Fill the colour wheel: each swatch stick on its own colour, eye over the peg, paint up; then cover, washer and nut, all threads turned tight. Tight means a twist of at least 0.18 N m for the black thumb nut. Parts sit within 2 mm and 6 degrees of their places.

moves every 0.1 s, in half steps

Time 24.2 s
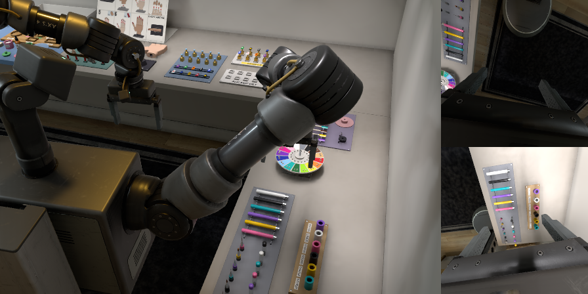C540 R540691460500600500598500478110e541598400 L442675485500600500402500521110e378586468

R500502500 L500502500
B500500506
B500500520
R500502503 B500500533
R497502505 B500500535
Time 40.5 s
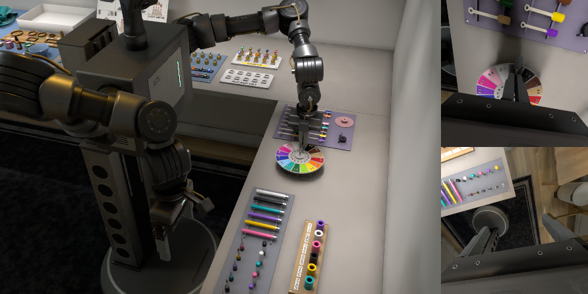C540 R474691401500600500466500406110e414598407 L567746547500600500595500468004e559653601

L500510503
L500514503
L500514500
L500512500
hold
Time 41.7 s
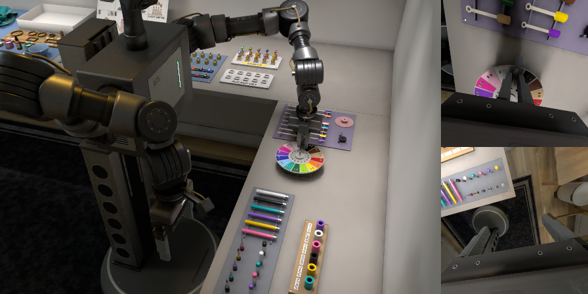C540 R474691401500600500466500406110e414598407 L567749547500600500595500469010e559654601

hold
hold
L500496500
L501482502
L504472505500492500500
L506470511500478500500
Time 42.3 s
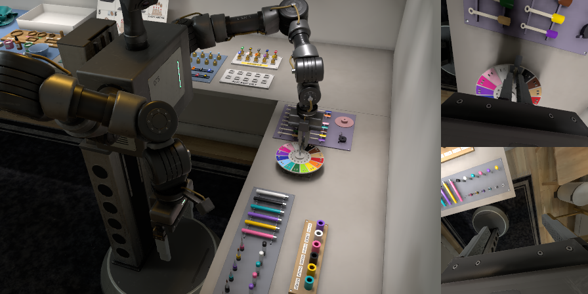C540 R474691401500600500466500406110e414598407 L567746547500600500596500470010e559652602

L513474523500454500500
L520480535500428500500e494478531
L528490544500406500500e493478536
L530498550500396500500e493488539
L531514552500392500500e495508545
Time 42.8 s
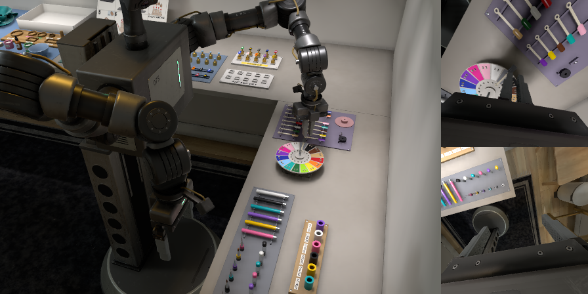C540 R474691401500600500466500406110e414598407 L572741555500600500595500530010e557649609

L533532553500388500500
L530548550500394500500
L529556546500404500500
L522552536500424500500
L514542524500450500500
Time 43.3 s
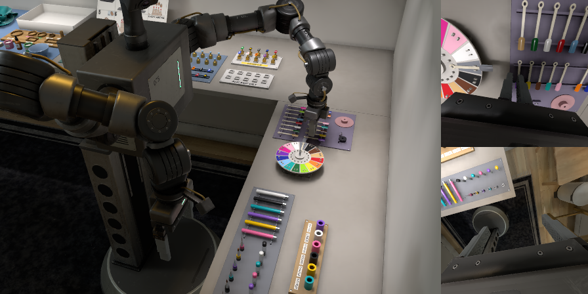C540 R474691401500600500466500406110e414598407 L579751567500600500543500591010e557659617

L507528512500472500500
L503514503
hold
L500502500
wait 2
L500506500
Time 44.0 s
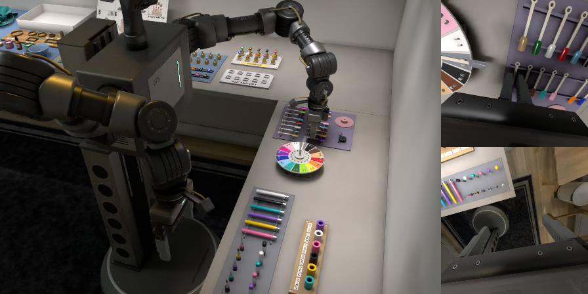C540 R474691401500600500466500406110e414598407 L580755568500600500531500595010e557662618

L500512500
L500516500
L500516500e502496499
L500512500
hold
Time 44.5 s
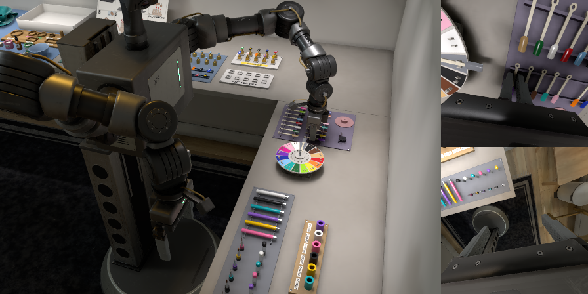C540 R474691401500600500466500406110e414598407 L580757568500600500531500595010e557662618

hold
hold
L498502501500500500497
hold
L500502500500500500497
L500502500500500500497
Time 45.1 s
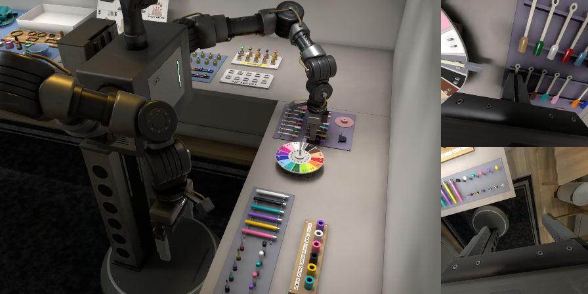C540 R474691401500600500466500406110e414598407 L580757568500600500531500595005e557662618

hold
hold
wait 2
L500490500
L500472500
L499456498499504498500
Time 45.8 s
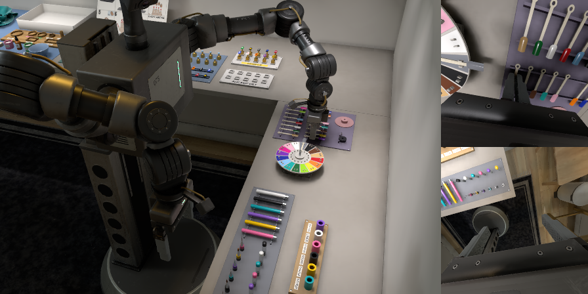C540 R474691401500600500466500406110e414598407 L580755568500600500531500595004e557661618

L497452497500510500500
L492456493500522500500
L487462487500534500500
L481474482500550500500
L477482478500566500500
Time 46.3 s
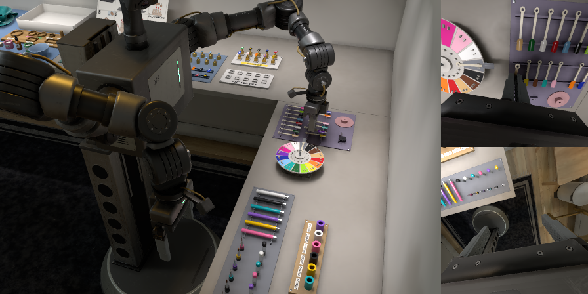C540 R474691401500600500466500406110e414598407 L578745566500600500551500586004e556655619

L472492471501584502500e502476478
L468498467500596500500e502472470
L463502463500606500500
L460502463500612500500
L460500463500614500500
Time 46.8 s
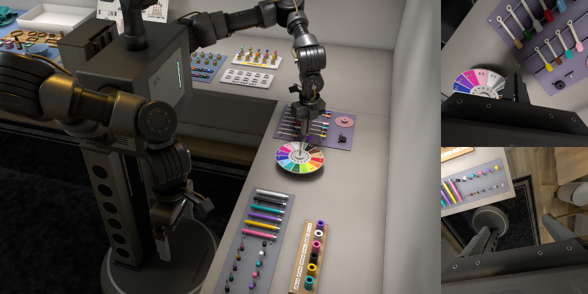C540 R474691401500600500466500406110e414598407 L570743558500600500597500523004e557650612

L461502462500612500500
L460502460500614500500e501480460
L461502462500614500500e500476459
L460502463500614500500e499478457
L459502461500614500500e499482457
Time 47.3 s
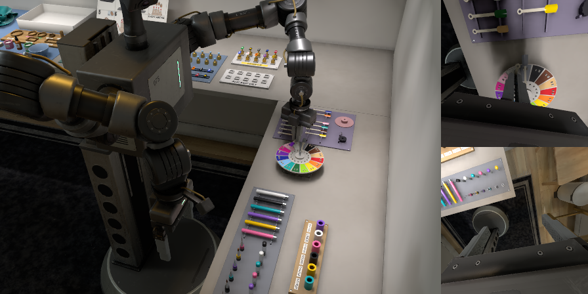C540 R474691401500600500466500406110e414598407 L561743549500600500575500434004e557646603

L460504463500612500500e499484460
L463504463500610500500e497484458
L466508468500600500500e497488461
L472510471500586500500e497490464
L476512476500570500500
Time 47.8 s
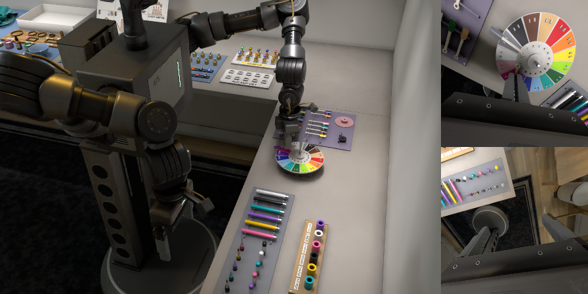C540 R474691401500600500466500406110e414598407 L552744541500600500499500400004e557644592

L482512481500554500500
L487510487498538501500
L492510493498522501500
L496506498500512500500
hold
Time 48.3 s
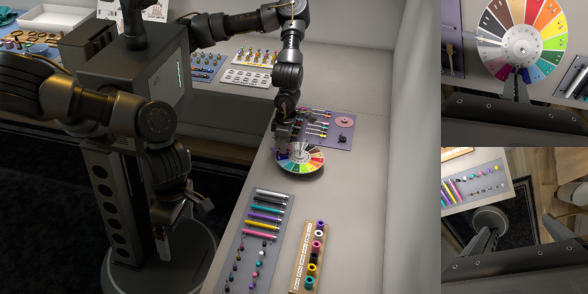C540 R474691401500600500466500406110e414598407 L549746538500600500469500405004e557645589

L500502500
hold
hold
L500506500
L500510500
L500514500
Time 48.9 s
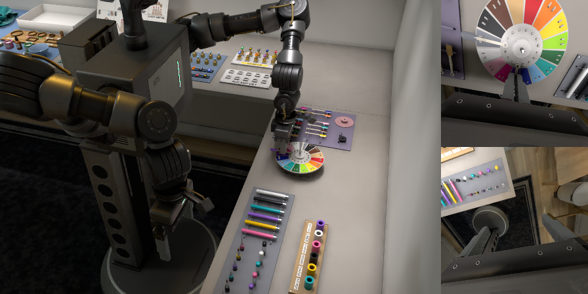C540 R474691401500600500466500406110e414598407 L549747538500600500469500405004e557645588

L500514500
hold
hold
L500504500
hold
hold
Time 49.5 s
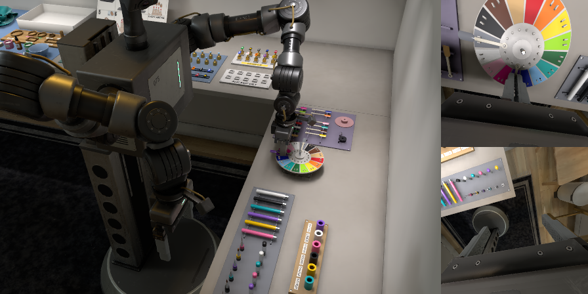C540 R474691401500600500466500406110e414598407 L549749538500600500469500405004e557647588

L500502500500498500510
L500502500500498500506
hold
hold
L498492501
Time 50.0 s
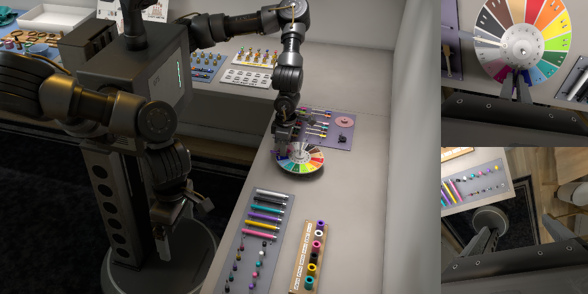C540 R474691401500600500466500406110e414598407 L549749538500600500469500405010e557647588

L500476503
L504464517
L509464547
L515476583e494470585
L523496615e492484614
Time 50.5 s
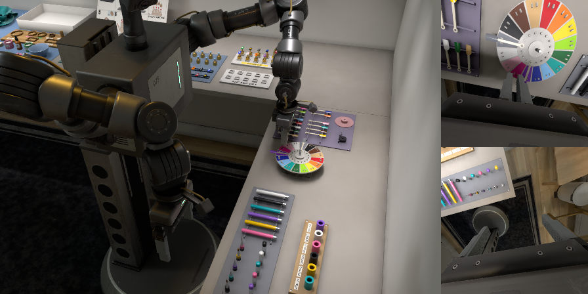C540 R474691400500600500466500406110e414598407 L551741548500600500469500405010e557641597

L526522631e491508628
L526552634e490550634
L522566616e488564612
L517564584e488560584
L511546548500502500500e491540546
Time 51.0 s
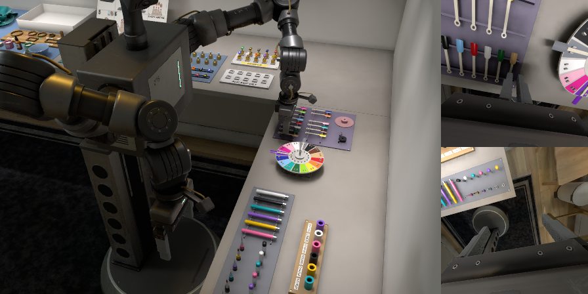C540 R474691401500600500466500406110e414598407 L556753575500600500469500405010e554651625

L504524520e495520522
Le498504504
hold
hold
L500508500
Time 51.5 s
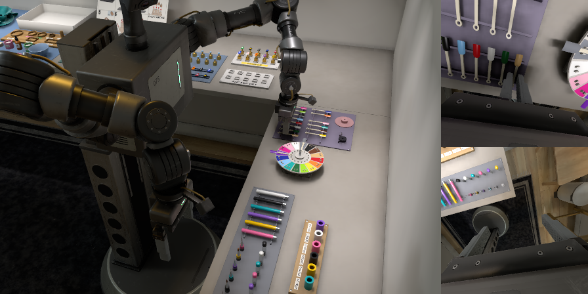C540 R474691401500600500466500406110e414598407 L556755576500600500469500405010e553654628

L500512500500498500500
L500516500
L500516500
L500512500
hold
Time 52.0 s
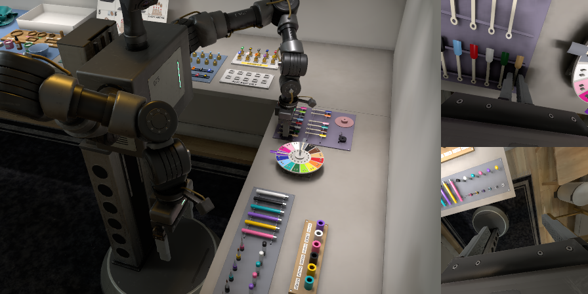C540 R474691401500600500466500406110e414598407 L556757576500600500469500405010e554656628

hold
hold
L500502500500500500496
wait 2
L500502500500500500497
hold
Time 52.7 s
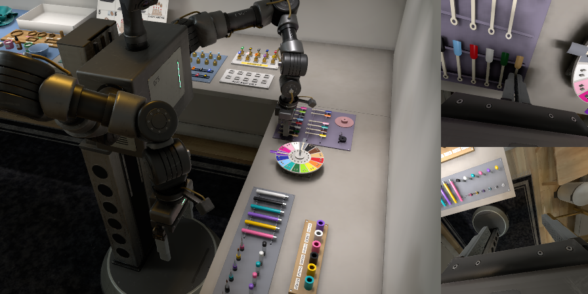C540 R474691401500600500466500406110e414598407 L556757576500600500469500405004e554656627

hold
L499486498
L499456498
L506434488500496500500
L515432467500492500500
L528446439500484500500
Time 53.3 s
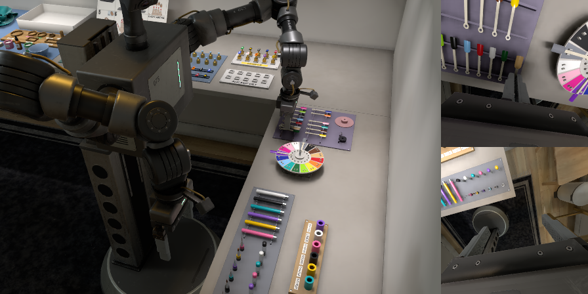C540 R474691401500600500466500406110e414598407 L557747574500600500472500404004e553649627

L545464410500476500500
L556482388500470500500
L559500378500468500500e520496376
L557514380500470500500
L555522386500470500500
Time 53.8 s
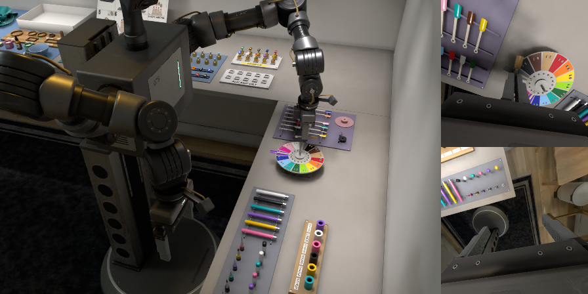C540 R474691401500600500466500406110e414598407 L570742548499600500494500400004e558647602

L544524408499476498500
L533520435499482498500
L518514465499490498500
hold
L502504499
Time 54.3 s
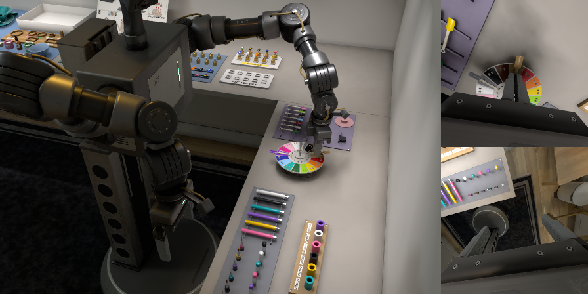C540 R474691401500600500466500406110e414598407 L577746534499600500508500400004e558652586

hold
hold
L500506500
L500510500
L498514501
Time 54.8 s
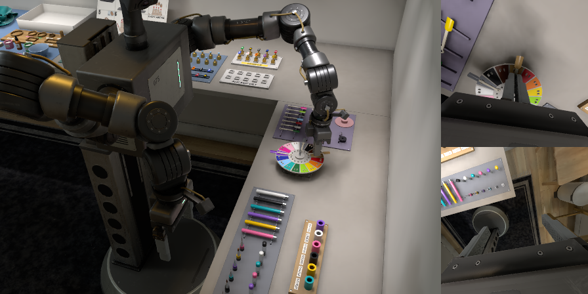C540 R474691401500600500466500406110e414598407 L577747534500600500508500400004e558653587

L498516501
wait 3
L500502500500500500510
L500502500500500500506
hold
hold
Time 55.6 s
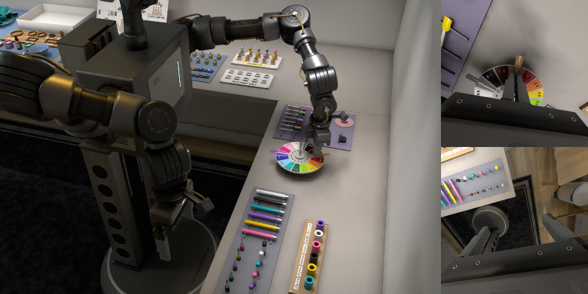C540 R474691401500600500466500406110e414598407 L577749534500600500508500400004e558654586

hold
hold
L500500500
L500486503
L501472507500502500500
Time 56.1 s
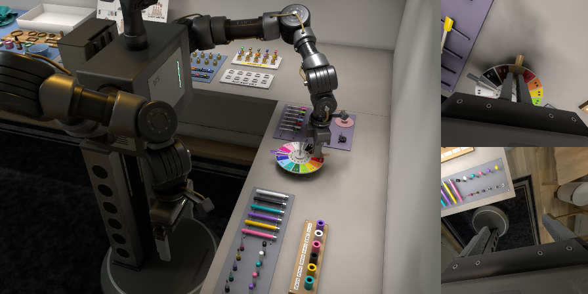C540 R474691401500600500466500406110e414598407 L577747534500600500508500400010e558653587

L504466533500510500500
L510472566500518500500
L516488606500528500500
L520508630500536500500e494482610
L519536641500540500500e491498613
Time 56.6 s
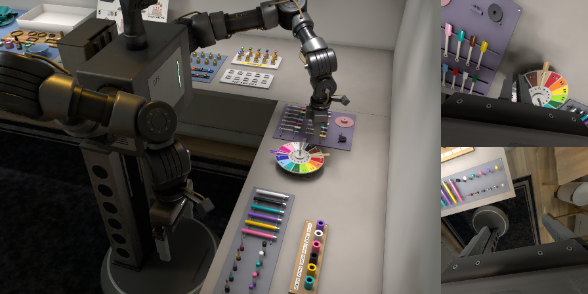C540 R474691401500600500466500406110e414598407 L580744555500600500487500401010e558648603

L518556634500538500500e489516601
L514562607500530500500e490526577
L511552571500520500500e493530552
L505532535e496520527
Le499510508
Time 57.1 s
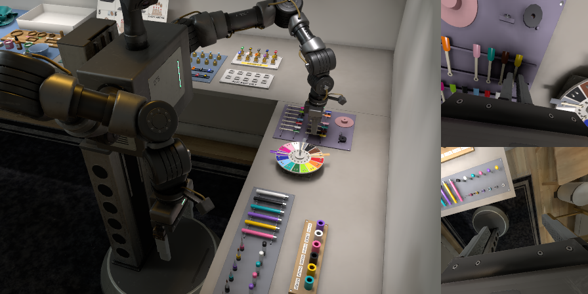C540 R474691401500600500466500406110e414598407 L582755575500600500469500405010e556654620

L500504500
hold
hold
hold
L500506500
L499510498
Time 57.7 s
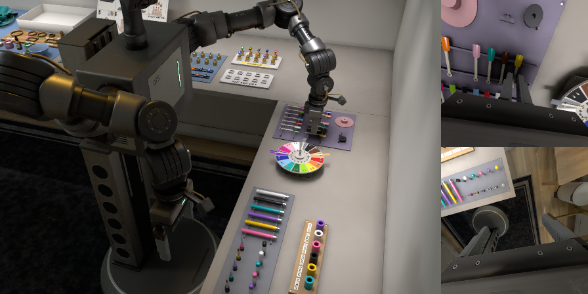C540 R474691401500600500466500406110e414598407 L582755575500600500469500405010e556654620

L497516500
L500516500
L501512502
hold
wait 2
L500502500500500500497
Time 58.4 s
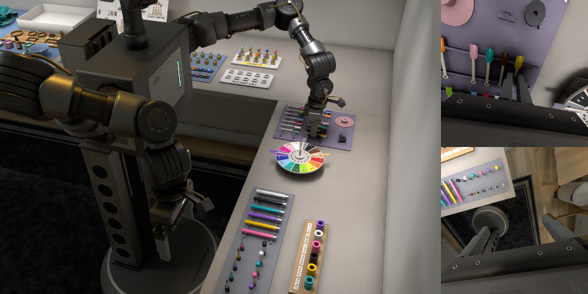C540 R474691401500600500466500406110e414598407 L582757575500600500469500405010e556656620

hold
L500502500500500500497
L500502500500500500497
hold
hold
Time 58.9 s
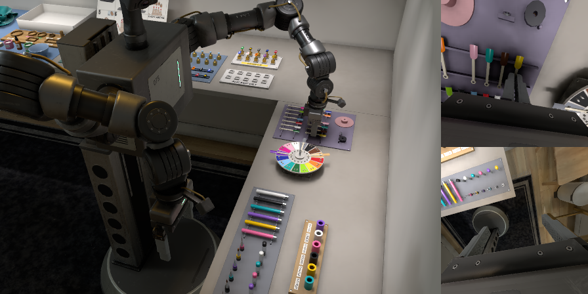C540 R474691401500600500466500406110e414598407 L582757575500600500469500405004e556656620

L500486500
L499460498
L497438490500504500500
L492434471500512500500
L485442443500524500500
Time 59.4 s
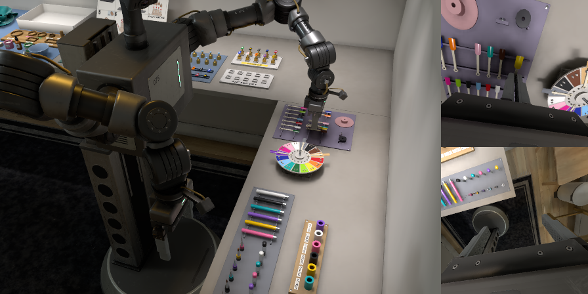C540 R474691401500600500466500406110e415598407 L581746571500600500465500406005e555650620

L478456412500536500500
L472472386501546502500
L469488373501552502500e508476388
L467502367500556500500
L467512367499556498500
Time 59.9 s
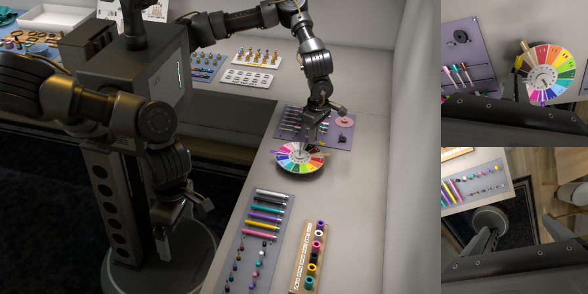C540 R474691401500600500466500406110e414598407 L575741543500600500430500428004e557644598

L468520374500552500500
L471526385500548500500
L478526410500538500500
L485520440497524500500
L492512471497512500500
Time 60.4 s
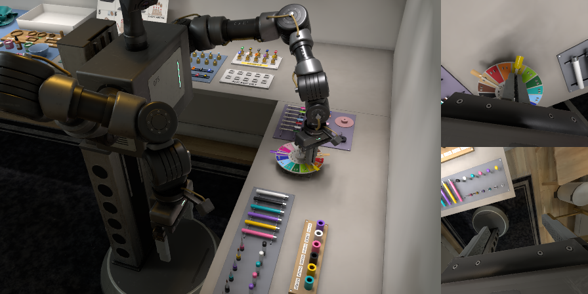C540 R474691400500600500466500406110e414598407 L569746521500600500411500454004e555648574

hold
L500504500
L500502500500500500500
hold
L500502500
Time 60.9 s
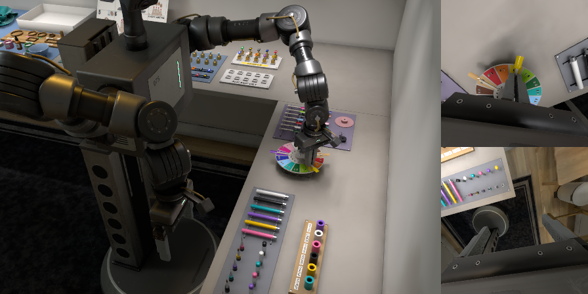C540 R474691401500600500466500406110e414598407 L569746520500600500411500455004e555649573

L501506502
L501510502
L501514502
L500514500
hold
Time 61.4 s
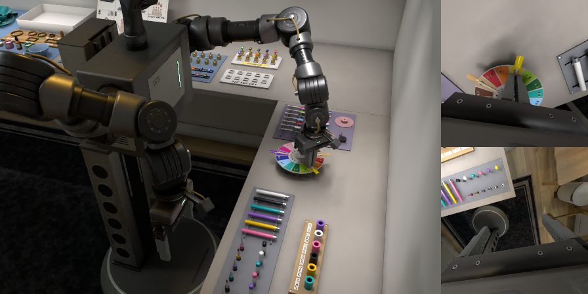C540 R474691401500600500466500406110e414598407 L569748520500600500411500455004e556650573

L500506500
hold
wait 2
L500502500500500500510
L500502500500500500506
hold
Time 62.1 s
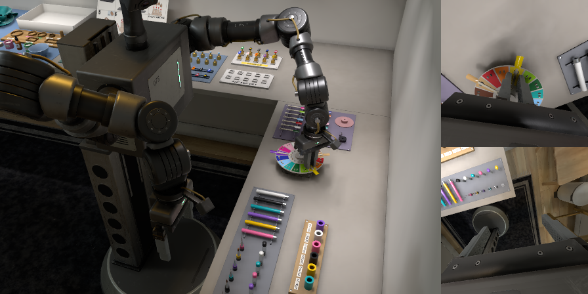C540 R474691401500600500466500406110e414598407 L569749520500600500411500455014e556650573

hold
hold
hold
L498492501
L498472501
L497456513500496500500
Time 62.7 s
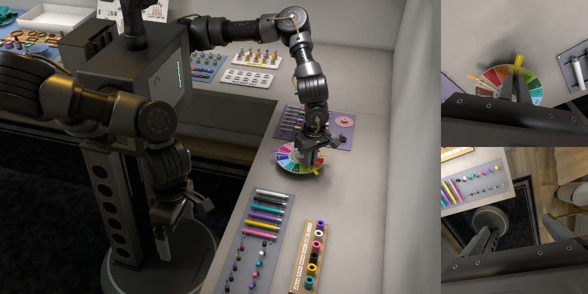C540 R474691401500600500466500406110e414598407 L569747520500600500411500455010e555649573

L495452532500488500500e499454537
L490462567500476500500
L485470602500464500500
L481482629500454500500
L477496647500448500500
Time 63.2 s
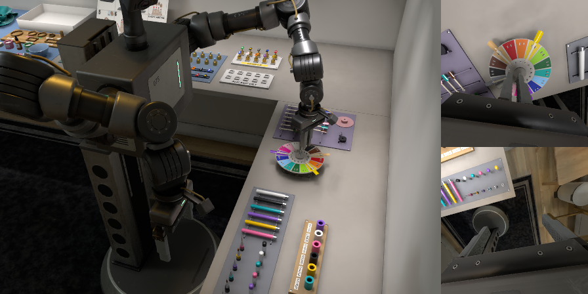C540 R474691400500600500466500406110e414598407 L566737538500600500423500436010e557641592

L475516651501446502500
L474540652501446502500e487524644
L475560644501448502500e482534630
L479572630500452500500e477544618
L482568602500462500500e477546593
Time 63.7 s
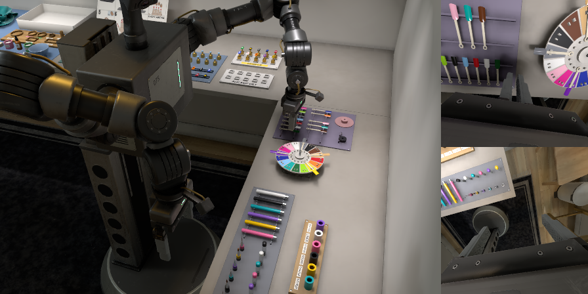C540 R474691401500600500466500406110e414598407 L560747573500600500458500409010e553648626

L488558568500474500500e483548565
L493536536e489538540
L498516514500496500500
L500506503
hold
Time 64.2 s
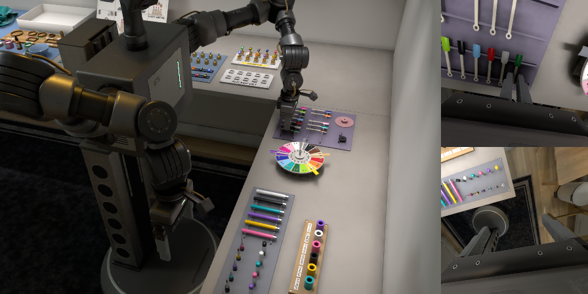C540 R474691401500600500466500406110e414598407 L558754583500600499469499405010e551656635

hold
L500508500
L500512500
L500516500500498500500
L500516500
